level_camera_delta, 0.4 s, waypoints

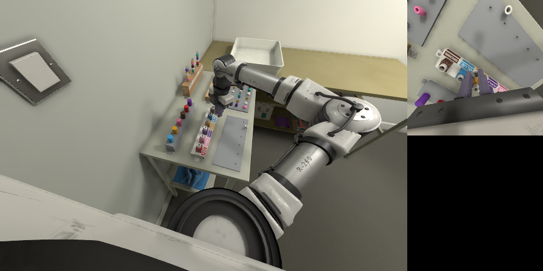R 72 454 485, 0 100 0, 56 0 -83, 14. Camera 543, 0 79 61, 100 0 0

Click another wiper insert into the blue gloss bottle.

R463491527500500500492
